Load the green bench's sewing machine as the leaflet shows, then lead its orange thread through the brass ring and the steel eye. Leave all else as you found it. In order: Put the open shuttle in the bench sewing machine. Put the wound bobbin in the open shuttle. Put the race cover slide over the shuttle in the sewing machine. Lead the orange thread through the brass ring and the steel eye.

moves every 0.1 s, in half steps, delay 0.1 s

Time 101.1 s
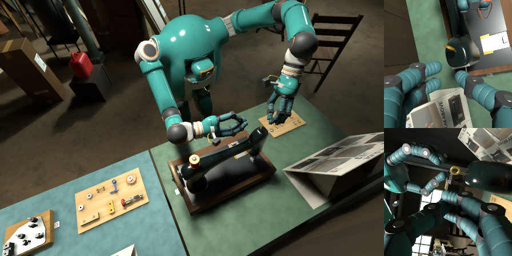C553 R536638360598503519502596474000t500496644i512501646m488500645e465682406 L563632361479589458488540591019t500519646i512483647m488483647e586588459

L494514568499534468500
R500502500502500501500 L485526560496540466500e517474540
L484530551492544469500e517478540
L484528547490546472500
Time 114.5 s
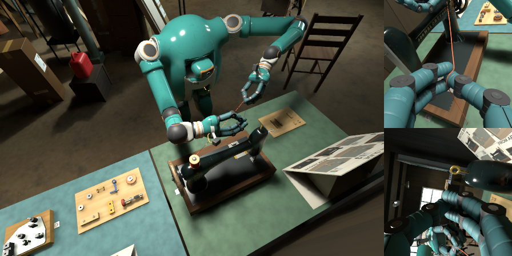C553 R536638360598504519502597474000t500494644i512502646m488503646e465682406 L551653401450544425430530565000t500504644i512498646m488497646e626628503

hold
hold
hold
hold
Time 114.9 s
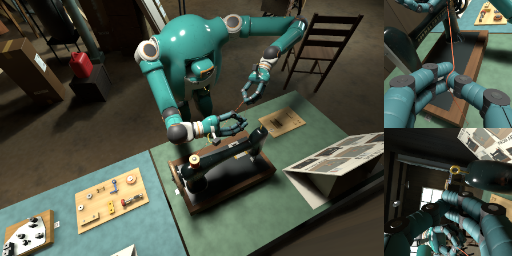C553 R536638360598504519502597474000t500494644i512502646m488503646e465682406 L551653401450544425430530565000t500504644i512498646m488497646e626628503

hold
hold
hold
hold
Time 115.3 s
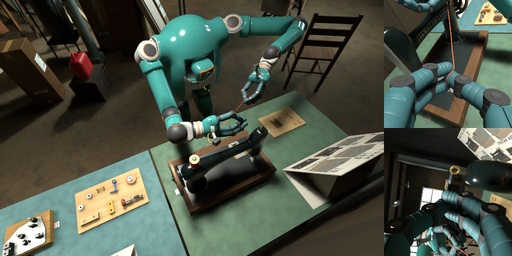C553 R536638360598504519502597474000t500494644i512502646m488503646e465682406 L551653401450544425430530565000t500504644i512498646m488497646e626628503

hold
hold
hold
hold
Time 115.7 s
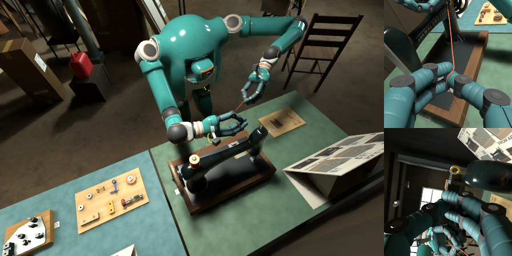C553 R536638360598504519502597474000t500494644i512502646m488503646e465682406 L551653401450544425430530565000t500504644i512498646m488497646e626628503

R499498502
R492490509t500499500i500501500m500501500
R483480522498500499500t500494501i500507501m500506501
R471472538496502500500t500488501i500513501m500512501
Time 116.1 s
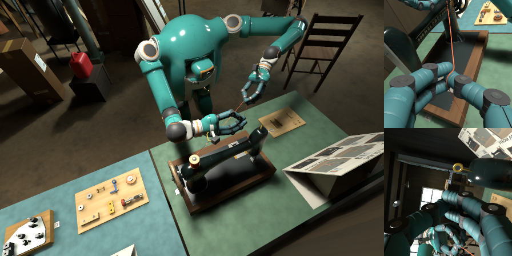C553 R535636362598503519502597474000t500493644i512502646m488503646e465682406 L551653401450544425430530565000t500504644i512498646m488497646e626628503

R463468550487504501500t500488501i500514501m500513501
R466476545465508503500i500510500m500509500
R475488536442512505500t500497500e481514504
R479494529434512507500e479512503
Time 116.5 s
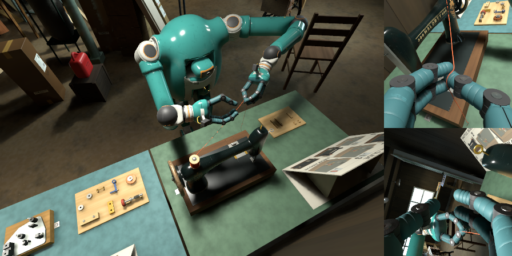C553 R528631371599508513498590456017t500481645i512516647m488515647e461685408 L550653401450544425430530565000t500504644i512498646m488497646e626628503

R481498526432512506500m500501500e474512500
R484498525431510508500
R485500524432508509500
R485496524433506512500t500501500
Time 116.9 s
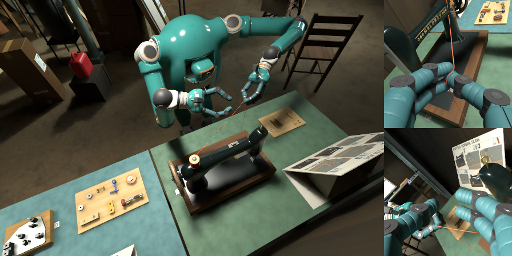C553 R524630377598517497488555417019t500481645i512517647m488517647e456688408 L551653401450544425430530565000t500504644i512498646m488497646e626629503

R486500522432504513500
R487500520432502513500
R488502519432500513500 L500498500
R490502520434498514500 L500488500
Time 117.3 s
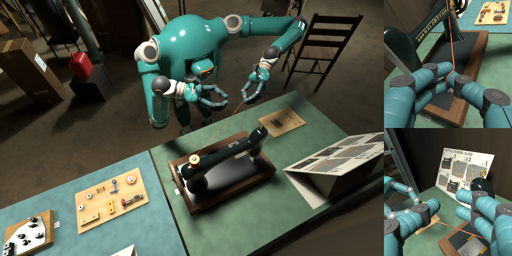C553 R521630382596522484482504402018t500482645i512517647m488517647e448688406 L551653401450544425430530565000t500504644i512498646m488497646e626629503

R490502520435494516500 L498474499
R490502520435488516500e464496496 L497456498
R491506518435484516500e466498497 L498444496
R492506516434480514500 L498440496
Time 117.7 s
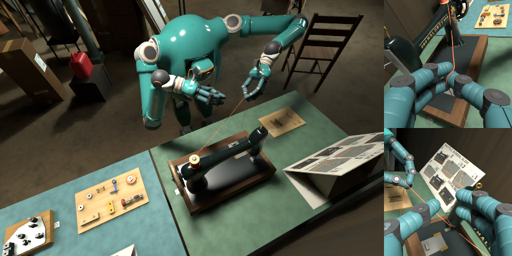C553 R519631386595523478490454412018t500482645i512517647m488517647e440687405 L550646400450544425430531565000t500504644i512498646m488497646e625626503

R492508516435478513500 L496444495
R494506517436476511500 L494442494
R495508518436476511500 L494444491
R496510517434476510500 L494448491
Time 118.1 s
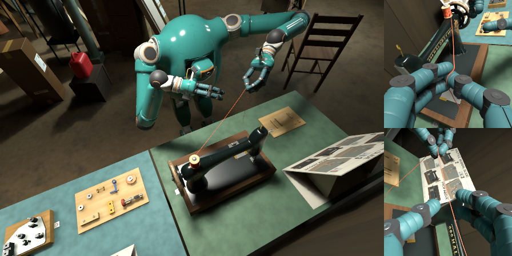C553 R517633390596523482509417445018t500482645i512517647m488517647e431687404 L549633399450544425430531565000t500504644i512498646m488497646e625621501

R497512515434476507500 L494448491e493476486
R500512514433478504500 L494448491
R502514516433478504500e475510513 L495450490
R502518516433480504500 L497462491
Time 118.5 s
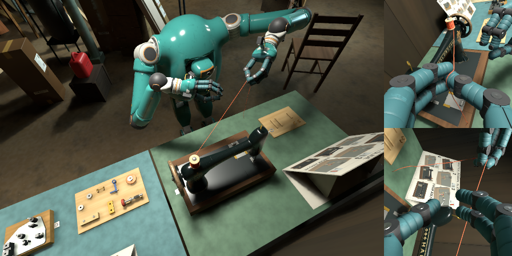C553 R517635394597520488520402494018t500482645i512517647m488517647e423687406 L548622397450544425430531565000t500504644i512498646m488497646e623616497

R503516514432482502500 L497472493
R506516513431484501500 L498484496
R507518514432484499500
R511518512433482500500
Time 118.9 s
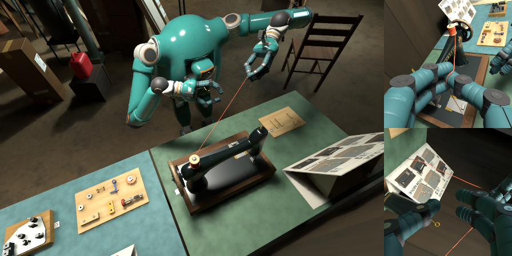C553 R518639397598516491519413546018t500482645i512517647m488517647e417689409 L547617396450544425430531565000t500504644i512498646m488497646e622614494

R514518511433482500500
R518520509432484499500e490504508
R521520509432486499500e494504506 L500500500
R526518505430488498500e496500502
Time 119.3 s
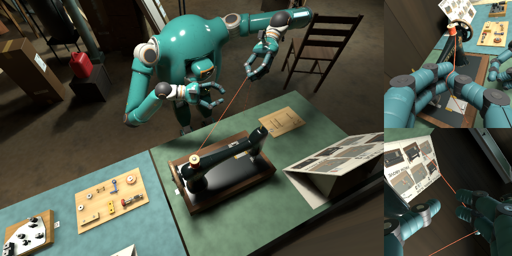C553 R522643399599513496510448585018t500482645i512517647m488517647e413689411 L547617396450544425430530565000t500504644i512498646m488497646e622614494

R529518502433490497500e501498498
R538522500444496498500e513504499
R542522501456504498500e527514503
R538518500472518499500e543532518
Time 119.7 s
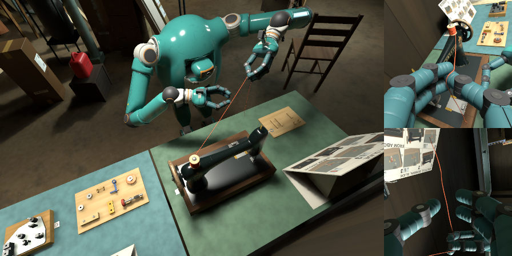C553 R529647400599509496505491599018t500482645i512517647m488517647e414690411 L547617396450544425430531565000t500504644i512498646m488497646e622614494

R528514501488526497500
R512506503497520498500
hold
R500500500
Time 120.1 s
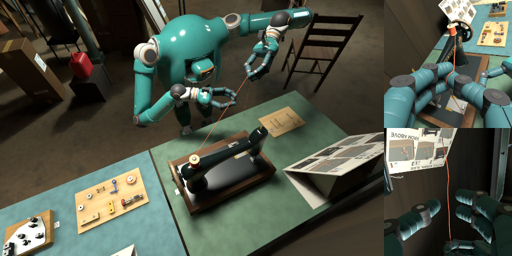C553 R534649400598507481519500598018t500482645i512517647m488517647e423697416 L547617396450544425430531565000t500504644i512498646m488497646e622614494

hold
hold
hold
hold
